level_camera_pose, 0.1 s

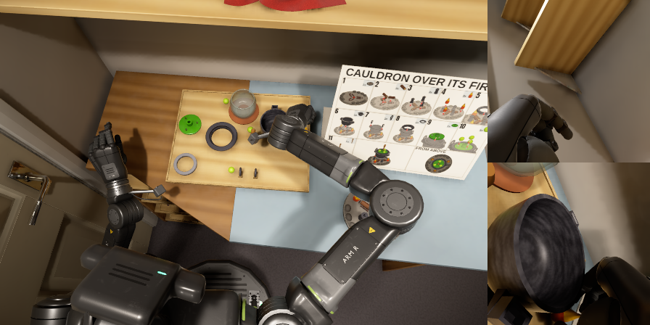R 151 900 473, 47 88 -1, 1 0 100, 6, tips 15 31 124, 15 61 126, 6 43 75, -10 40 66, -21 39 60. L -388 774 406, -25 24 94, 9 97 -23, 22, tips 15 -21 124, 15 -72 125, 7 -43 74, -10 -40 66, -22 -39 60. Base. Camera 927, -4 93 37, 100 4 0
R538725368547588499501500600006t500500500i500500500m500500500r500500500l500500500 L403693352475524594509597477022t500500500i500500500m500500500r500500500l500500500 B500500500

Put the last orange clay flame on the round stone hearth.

R538725368547588499501500600005t500501500i501497500l499500500 Lt500499500r500500499l501500499
